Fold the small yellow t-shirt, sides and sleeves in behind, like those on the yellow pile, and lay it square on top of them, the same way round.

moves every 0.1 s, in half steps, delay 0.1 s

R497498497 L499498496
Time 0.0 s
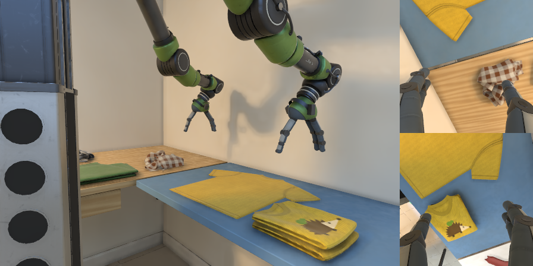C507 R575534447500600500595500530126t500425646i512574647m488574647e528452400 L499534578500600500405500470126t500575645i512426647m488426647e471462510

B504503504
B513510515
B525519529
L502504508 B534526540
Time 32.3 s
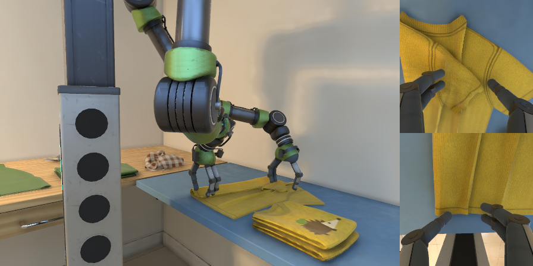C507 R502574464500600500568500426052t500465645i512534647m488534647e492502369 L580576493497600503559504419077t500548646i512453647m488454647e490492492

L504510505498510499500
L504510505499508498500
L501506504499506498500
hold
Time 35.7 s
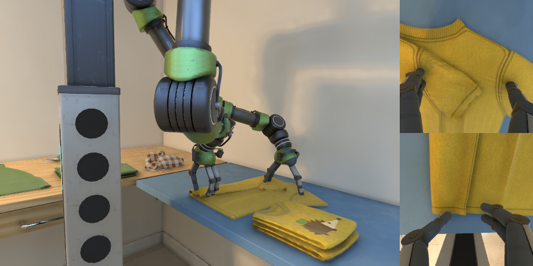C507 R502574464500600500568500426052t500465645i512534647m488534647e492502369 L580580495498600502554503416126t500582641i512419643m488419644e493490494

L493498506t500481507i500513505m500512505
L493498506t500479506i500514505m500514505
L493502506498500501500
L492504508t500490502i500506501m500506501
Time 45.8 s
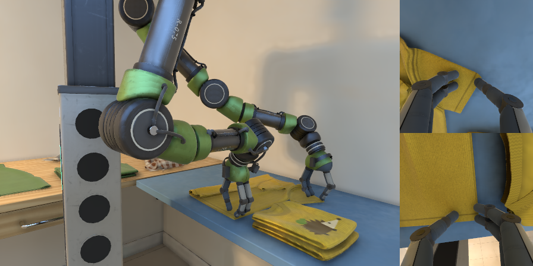C507 R525579435500600500556500417027t500477646i512521646m488522646e470512364 L601578469499600500555500417028t500523645i512478647m488478647e510493485

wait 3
R498500501
R498502501 L498502501
R498504501 L498504501
R498504501 L498506501
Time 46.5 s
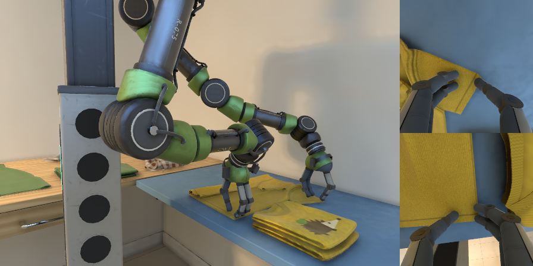C507 R525579435500600500556500417027t500477646i512521646m488522646e470512364 L601579470499600500555500417028t500523645i512478647m488478647e511493485

R498504501 L498506501
R498504501
R498506501 L496504501
Rt500499500
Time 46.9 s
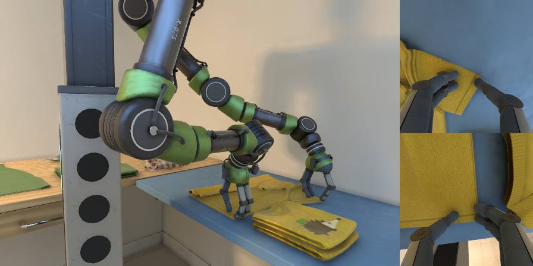C507 R525580435500600501556500417027t500478646i512521646m488522646e470512364 L601579470500600500555500417027t500523645i512478647m488478647e511492485

hold
hold
R500502500 Lt500501501
Rt500498500i500501500
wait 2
Rt500499501 Li500499500
Rt500499501
R498502501t500502501i500497501m500497501 Lt500496500i500504500m500504500
R496504501t500504500i500496500m500496500 Lt500495500i500505500m500505500
R495504504t500505500i500495500m500495500 Lt500495500m500505500
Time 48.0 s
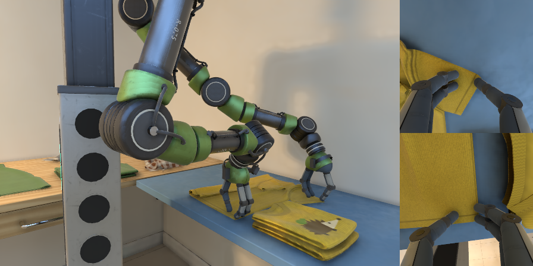C507 R525580435500600501556500417027t500477645i512521647m488521647e470512365 L601579470500600500555500417026t500522646i512479647m488479647e511492485

R495504504t500505500i500494500m500495500 Lt500495500i500505500m500505500
R495504504t500505500i500495500m500495500 Lt500495500i500505500m500505500
R495504504t500505500i500495500m500495500 Lt500495500i500505500m500505500
R493504504t500505500i500495500m500495500 Lt500495500i500505500m500505500
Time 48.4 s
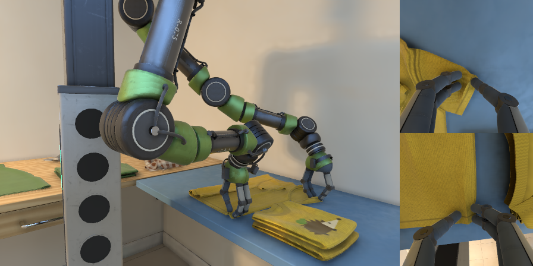C507 R524580436500600501556501417015t500483645i512515647m488516647e470512364 L601579470500600500555500417014t500516645i512484647m488485647e511492485

R493504504t500505500i500495500m500495500 Lt500495500i500505500m500505500
R493504506t500504500i500495500m500495500 Lt500495500i500505500m500505500
Rt500504500i500495500m500495500 L496506499t500495500i500505500m500505500
R495506505t500504500i500495500m500495500 Lt500496500i500505500m500505500
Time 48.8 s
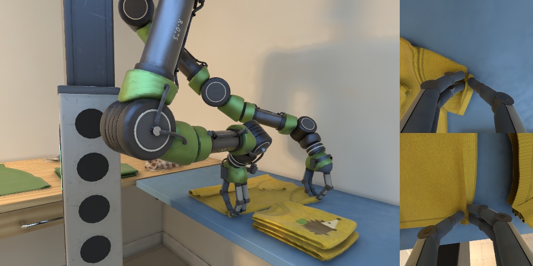C507 R524580437500600501556500417004t500489645i512510647m488510646e471512364 L601579470500600500555500417003t500510645i512490647m488490647e511492485

R495504504t500504500i500494500m500495500 Lt500496500i500505500m500505500
R495504504t500504500i500494500m500495500 Lt500495500i500506500m500506500
R495506504t500505500i500493499m500494500 L494506502t500500499i500506500m500506500
Rt500501500i500497499m500498499 L494506502t500498499i500503499m500503499
